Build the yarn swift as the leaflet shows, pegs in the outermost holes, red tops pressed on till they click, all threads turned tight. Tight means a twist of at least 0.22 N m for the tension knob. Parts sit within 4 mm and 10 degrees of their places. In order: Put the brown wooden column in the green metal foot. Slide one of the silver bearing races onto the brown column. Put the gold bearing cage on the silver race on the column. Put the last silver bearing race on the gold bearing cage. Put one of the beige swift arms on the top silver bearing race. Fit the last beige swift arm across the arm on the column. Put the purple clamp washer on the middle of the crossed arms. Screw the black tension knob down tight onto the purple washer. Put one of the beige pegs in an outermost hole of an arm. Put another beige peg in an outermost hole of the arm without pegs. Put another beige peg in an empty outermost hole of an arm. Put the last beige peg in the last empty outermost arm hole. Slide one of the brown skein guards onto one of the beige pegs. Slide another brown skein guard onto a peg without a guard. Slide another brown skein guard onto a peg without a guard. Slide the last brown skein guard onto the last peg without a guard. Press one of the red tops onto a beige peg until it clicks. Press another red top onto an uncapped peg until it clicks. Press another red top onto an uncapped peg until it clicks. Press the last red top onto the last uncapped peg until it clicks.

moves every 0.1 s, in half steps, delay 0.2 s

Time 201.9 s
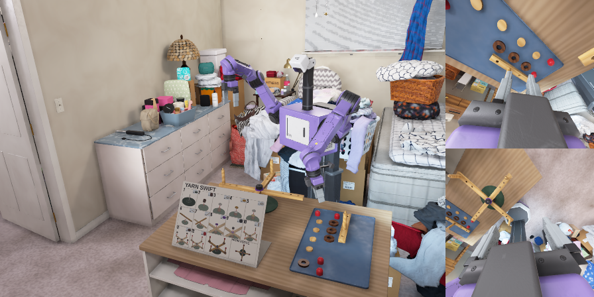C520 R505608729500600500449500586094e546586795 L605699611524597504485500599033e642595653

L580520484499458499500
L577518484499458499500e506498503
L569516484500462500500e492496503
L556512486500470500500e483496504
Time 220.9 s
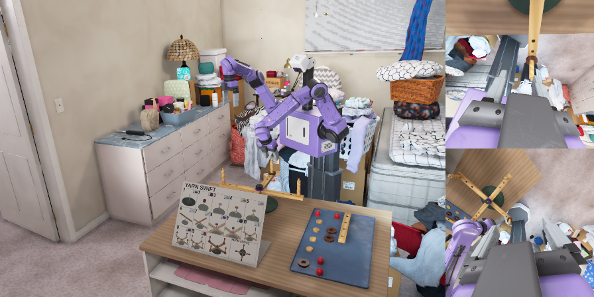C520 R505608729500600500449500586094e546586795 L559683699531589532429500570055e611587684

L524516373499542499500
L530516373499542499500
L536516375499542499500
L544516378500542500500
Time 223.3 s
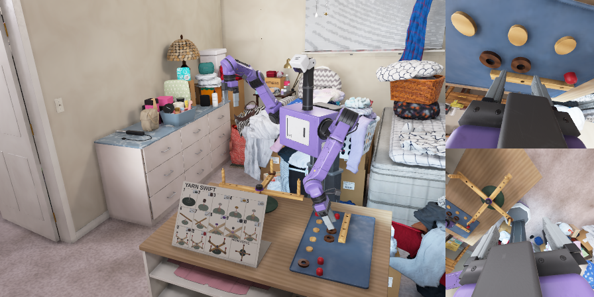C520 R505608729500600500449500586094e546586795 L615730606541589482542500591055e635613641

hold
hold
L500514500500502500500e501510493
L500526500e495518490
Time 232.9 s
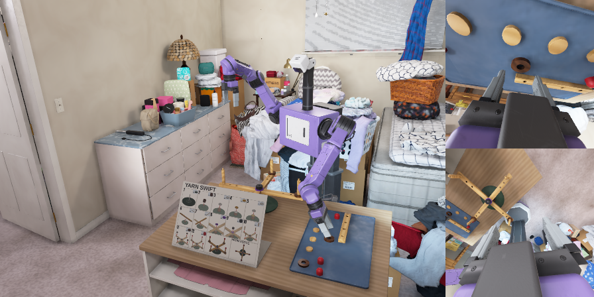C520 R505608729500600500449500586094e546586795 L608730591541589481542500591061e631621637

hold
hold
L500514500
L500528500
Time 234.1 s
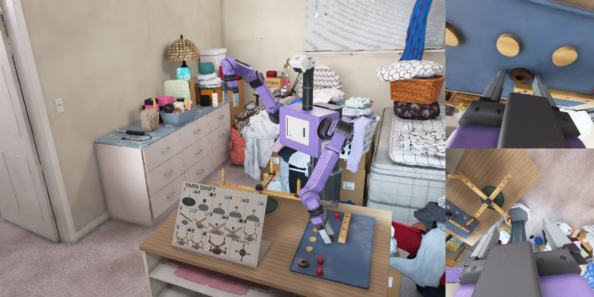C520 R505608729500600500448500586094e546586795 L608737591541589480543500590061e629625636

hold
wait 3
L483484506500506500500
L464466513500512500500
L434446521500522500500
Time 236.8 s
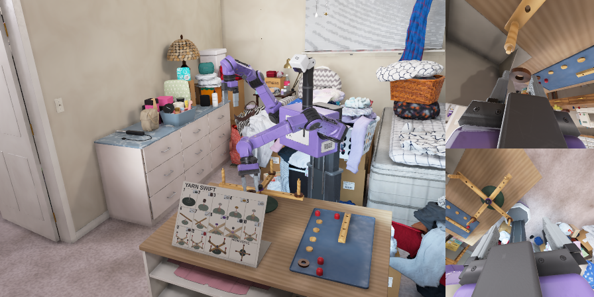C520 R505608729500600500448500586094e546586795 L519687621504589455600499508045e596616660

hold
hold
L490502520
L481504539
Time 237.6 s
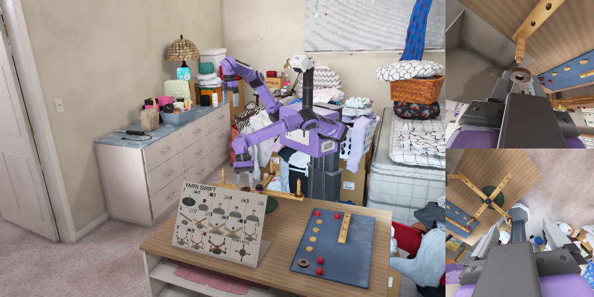C520 R505608729500600500449500586094e546586795 L515687628503589454600500507045e593616664

L499508504
L500514500
L500518500
L500518500
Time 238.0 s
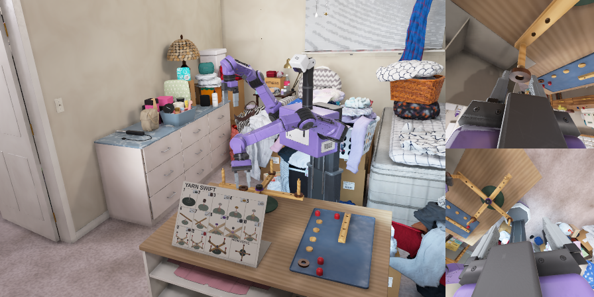C520 R505608729500600500448500586094e546586795 L514689631503589455600500507045e592617665

L500516500
L500514500
L500512500
L500512500
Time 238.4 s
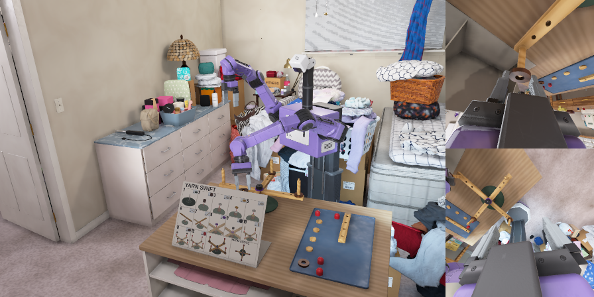C520 R505608729500600500448500586094e546586795 L514692631503589454600500507045e591618665

hold
hold
L501500501
hold
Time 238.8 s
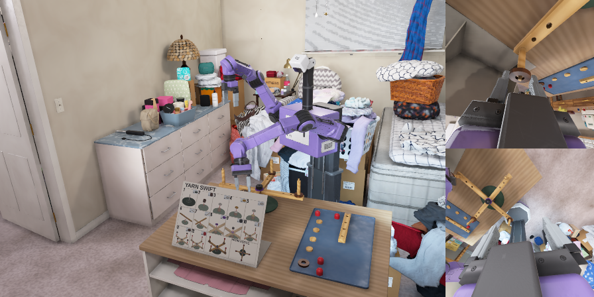C520 R505608729500600500449500586094e546586795 L514694631503589454600500507045e591618665

hold
L500524500e497516492
L499550499
L499568499
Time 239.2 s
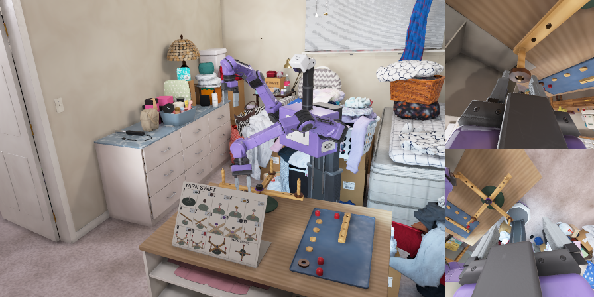C520 R505608729500600500449500586094e546586795 L514694631503589454600500507045e591619664

L500568497
L500568500
L500562500
L500544500
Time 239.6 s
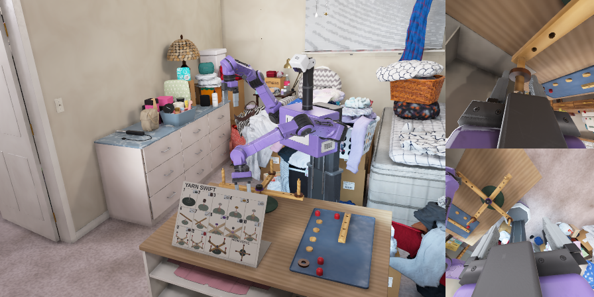C520 R505608729500600500448500586094e546586795 L514706631503589455600500507045e588625664

L500524500
hold
hold
hold
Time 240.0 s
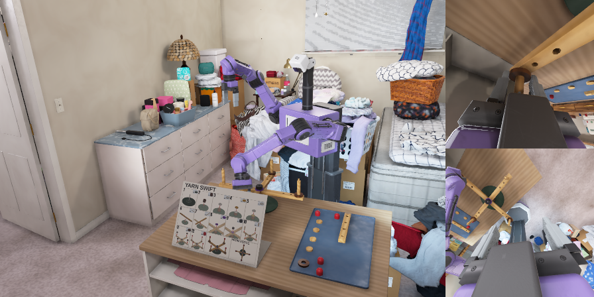C520 R505608729500600500449500586094e546586795 L513714631503589454600500507045e587629664

hold
hold
L500500500500500500510
hold
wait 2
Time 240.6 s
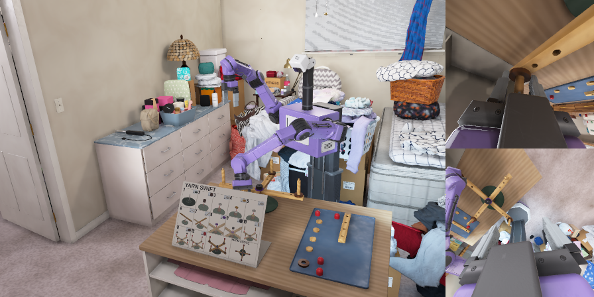C520 R505608729500600500449500586094e546586795 L513714631503589454600500507055e587629664

L501486499
L504460496503498500500
L507426493503494500500
L511396491504490501500e525456490
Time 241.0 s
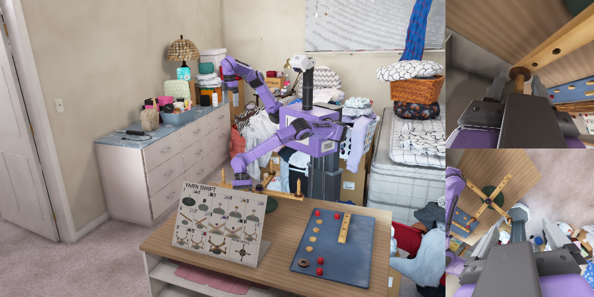C520 R505608729500600500448500586094e546586795 L514711631503589455600500507055e588627664

L515380487506486500500
L518376481507480501500
L523392472510474501500
L530420465513468504500
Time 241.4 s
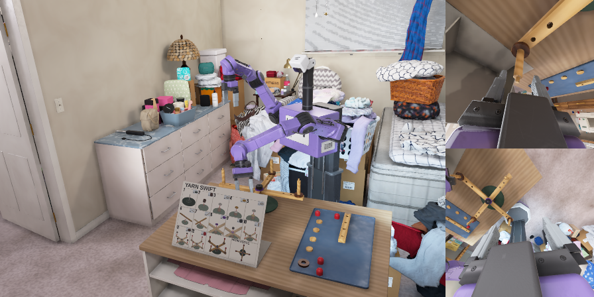C520 R505608729500600500449500586094e546586795 L516690628506591458599500516055e593619663

L535448459516462504500
L538468456517460505500
L538480456516458506500
L535482456515458508500
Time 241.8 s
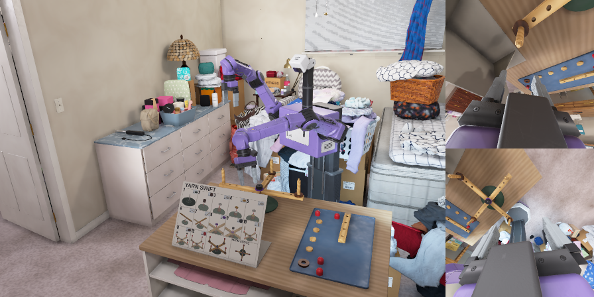C520 R505608729500600500449500586094e546586795 L522678621512594469593500538055e595617661

L534480457513460509500
L534480457513460509500
L534480457513460509500
L535482456512458511500
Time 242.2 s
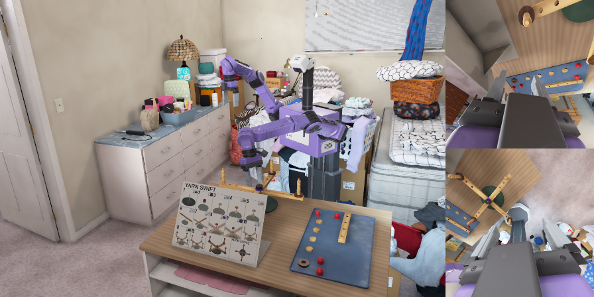C520 R505608729500600500448500586094e546586795 L528675613513597482579501561055e598618657

L535482456510460512500
L532480456510460512500
L532478456509460514500
L531480455509458514500
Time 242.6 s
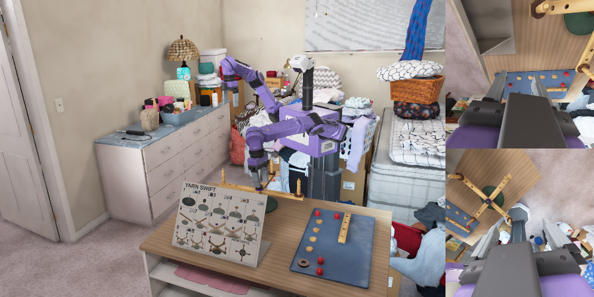C520 R505608729500600500448500586094e546586795 L535671604509599493560500580055e601620653

L531480455508460515500
L532482453506460514500
L532486453505460515500
L532492453505458515500
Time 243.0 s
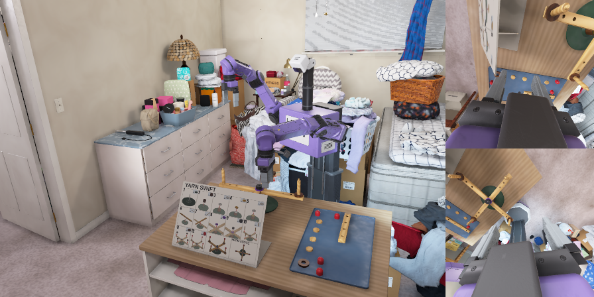C520 R505608729500600500449500586094e546586795 L541667594500600500533500594055e604622649

L530508452504460517500
L529534451502460515500
L529560451501460517500e558502466
L529578451501460517500
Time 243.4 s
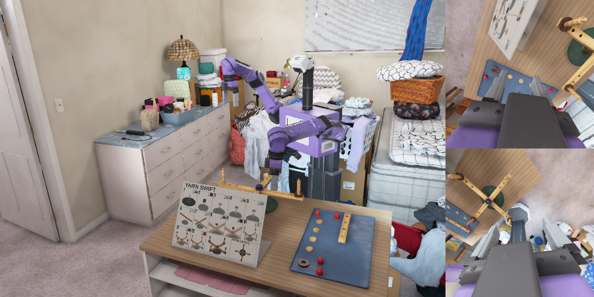C520 R505608729500600500449500586094e546586795 L546669586490600501510500599055e611622645

L530586449498460517500
L530588449498460517500
L532590450495458517500
L530590449495458517500
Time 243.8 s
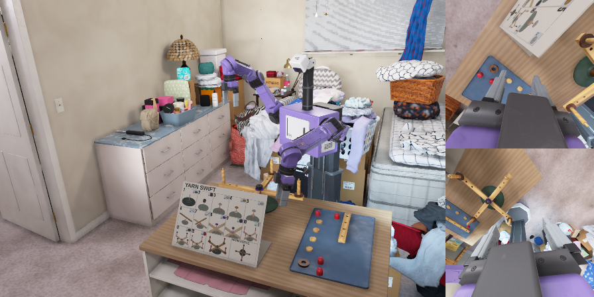C520 R505608729500600500448500586094e546586795 L552685577480598497484500599055e620624639

L532590448494460516500
L532590448494460516500
L533590446492460515500
L532590448491460516500
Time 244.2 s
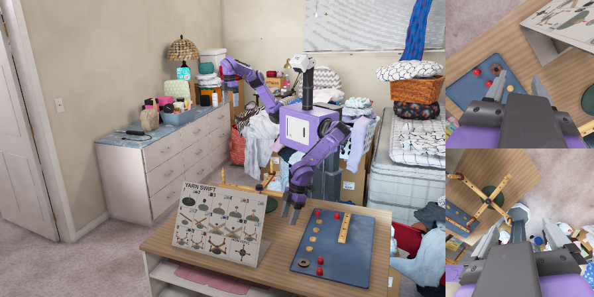C520 R505608729500600500448500586094e546586795 L558704566471595486455500589055e626629636

L534590445489458515500
L533590446488458513500
L533584449488462510500
L529574456489468509500
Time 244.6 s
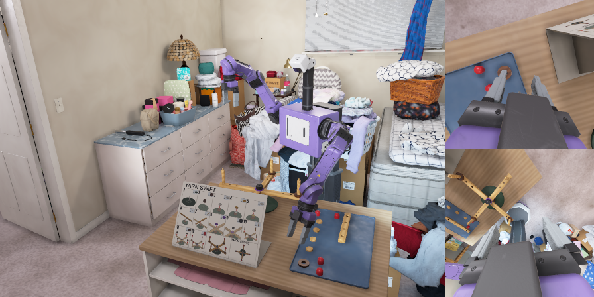C520 R505608729500600500448500586094e546586795 L564719557468591473435500576055e627636634

L521552468492476506500
L509528484
hold
L500500500
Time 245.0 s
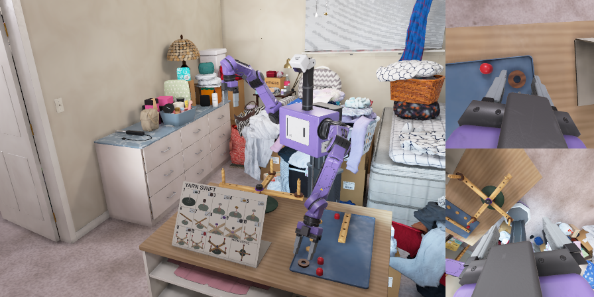C520 R505608729500600500448500586094e546586795 L568730550469588464424500565055e625643634

hold
hold
L501512501
L503526503499498501500
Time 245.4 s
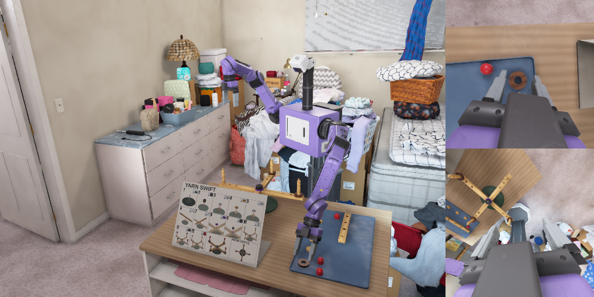C520 R505608729500600500449500586094e546586795 L568730550469588463424500565055e625644634

L503534503
L501532501
L500522500
L499512501
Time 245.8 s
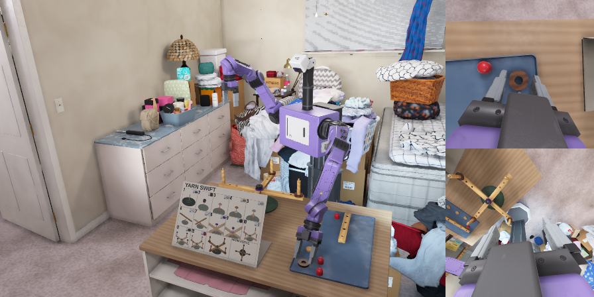C520 R505608729500600500448500586094e546586795 L568735550469588463423500564055e624647634

L500504500
hold
hold
L500500500500500500477
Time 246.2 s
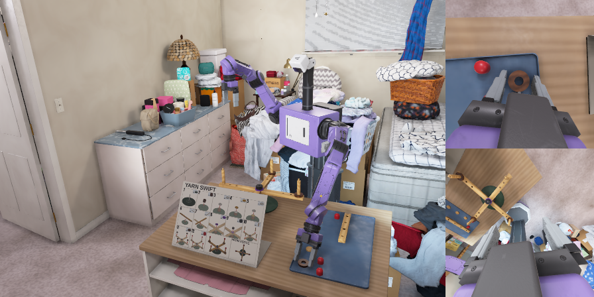C520 R505608729500600500448500586094e546586795 L568737551469587463423500564055e624648634

hold
hold
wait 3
L489480517500506500500
L478460539500514500500
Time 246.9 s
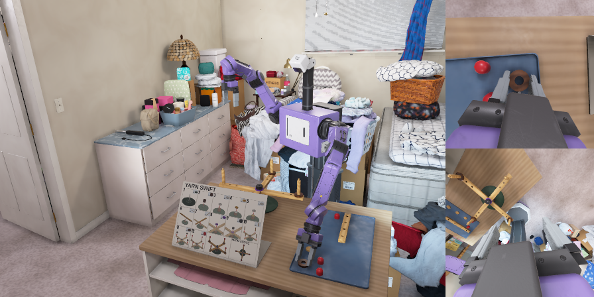C520 R505608729500600500448500586094e546586795 L568737550469587463423500564042e624648634

L462442565500522500500e527420500
L451434586501528499500
L443432597501534499500
L442434602501536499500
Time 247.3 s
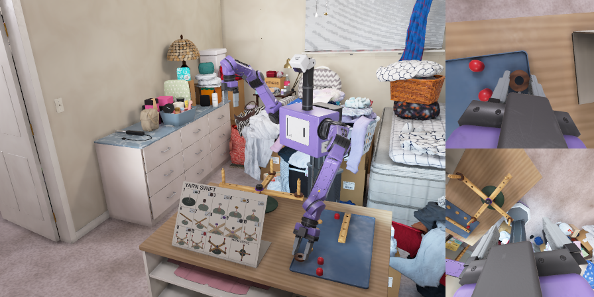C520 R505608729500600500449500586094e546586795 L564730559466587466430500571042e627635634

L441436603501536499500
L441436603503536500500
L441438603501536501500
L440436605500536500500
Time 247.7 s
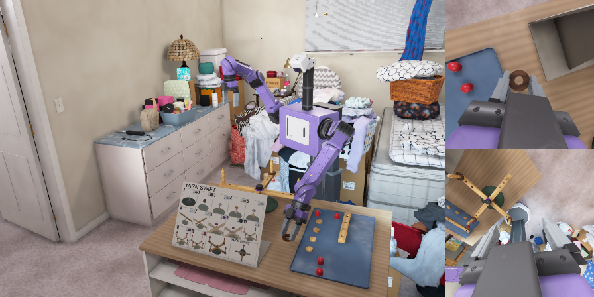C520 R505608729500600500449500586094e546586795 L553717577459588474447501585042e630622637

L440436605500536500500
L441436603501536499500
L441438603501536499500
L441438603500536500500e498478514
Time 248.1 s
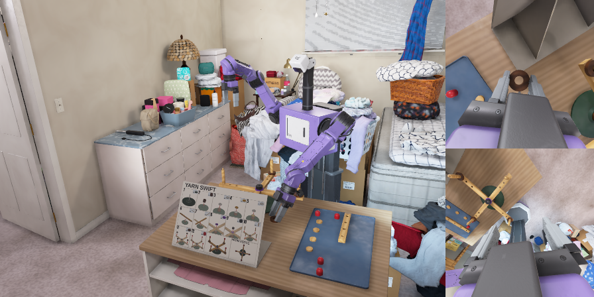C520 R505608729500600500448500586094e546586795 L542705597454588484468500595042e630614641

L442438604500536500500
L442436604501536501500
L442438604503536500500
L442444604500536500500
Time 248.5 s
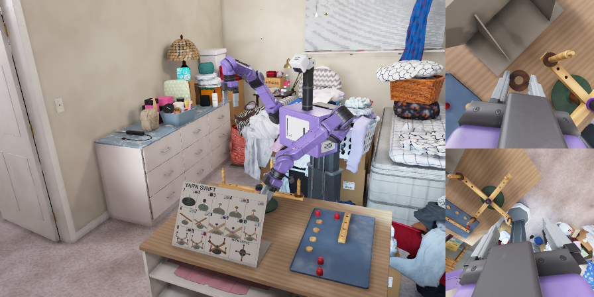C520 R505608729500600500449500586094e546586795 L530692619452588496494501600042e629609644

L440458607500538500500
L437474613500540500500
L436490615501540501500
L437500616501540501500
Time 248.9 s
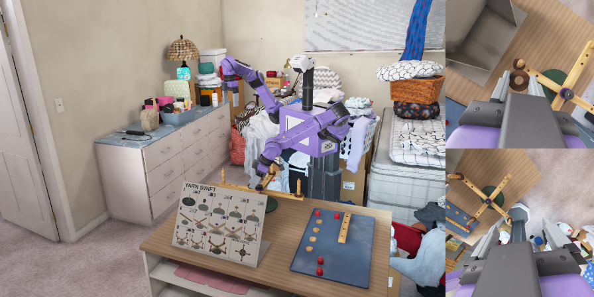C520 R505608729500600500449500586094e546586795 L520684636453588506515501599042e623607648

L437502616501540501500e438522514
L439502617500540500500e434526518
L437502616500540500500
L437502616500540500500
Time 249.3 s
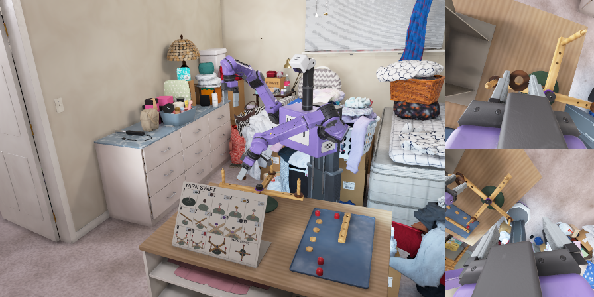C520 R505608729500600500448500586094e546586795 L509684658456588519540500592042e611611651

L437502616501540501500
L440502616501540501500
L440504616501540501500
L441506612500538500500
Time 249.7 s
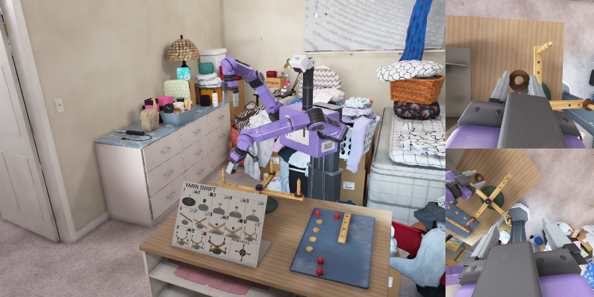C520 R505608729500600500448500586094e546586795 L497684680463588530563500578042e597617659

L446510600500534500500
L457512583500528503500
L474510552500516503500
hold
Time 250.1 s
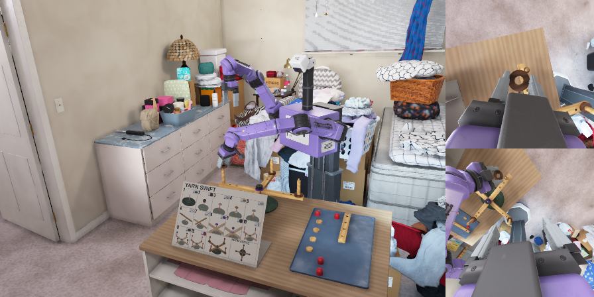C520 R505608729500600500449500586094e546586795 L486686703472588539581500559042e584626672

hold
hold
hold
L511504497
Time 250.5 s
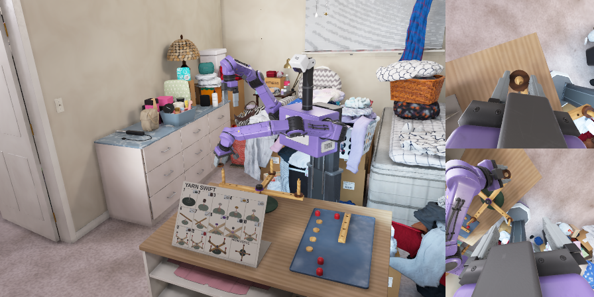C520 R505608729500600500448500586094e546586795 L484686705473588539582500557042e582627674

L520508496
L524508495
L517504496
L510508498501502499500
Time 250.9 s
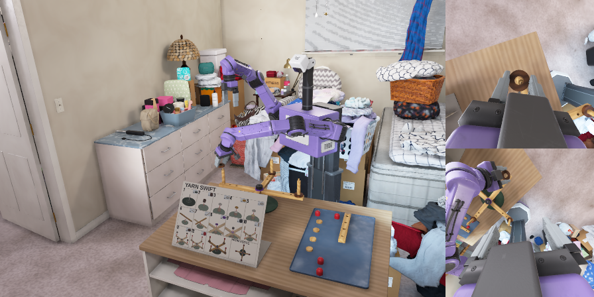C520 R505608729500600500449500586094e546586795 L487688705472588539582501557042e584625671

L503514500
L500518500
L500518500
L500516500
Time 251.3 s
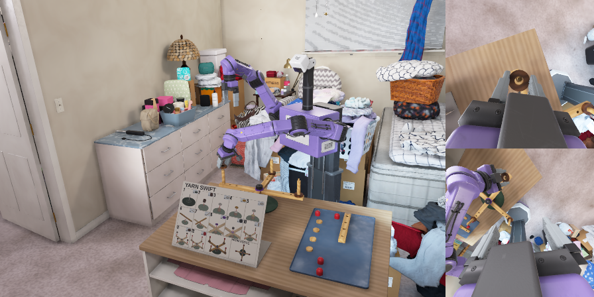C520 R505608729500600500449500586094e546586795 L488689704473588540583500556042e584626670

L500514500
L500514500
L500514500
hold
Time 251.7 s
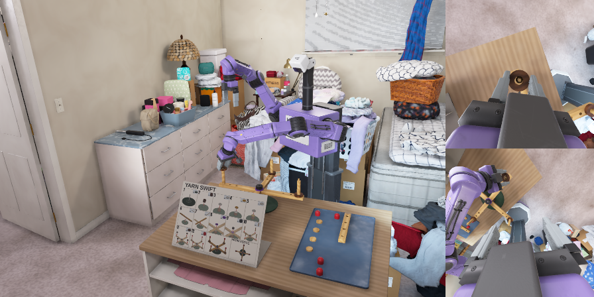C520 R505608729500600500448500586094e546586795 L488692704473588540583500556042e584627670

hold
hold
L500524500
L500550500
